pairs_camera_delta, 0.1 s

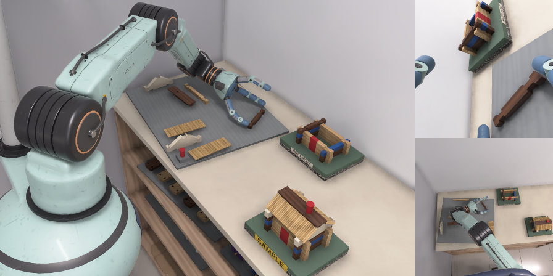R 155 -104 1342, 82 54 -16, -28 64 72, 126, tips 0 -71 146, 61 35 147, -62 35 147. Base. Camera 828, 0 -78 -63

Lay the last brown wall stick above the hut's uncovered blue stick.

position x=+3 y=+8 z=+5 rotation rx=+0.1 ry=-0.1 rz=+0.2 grip=+1 thumb thumb_x=+0 thumb_y=+0 thumb_z=+0 index index_x=+0 index_y=+0 index_z=+0 middle middle_x=+0 middle_y=+0 middle_z=+0 | base forward=+0 left=+0 turn_left=+0.0
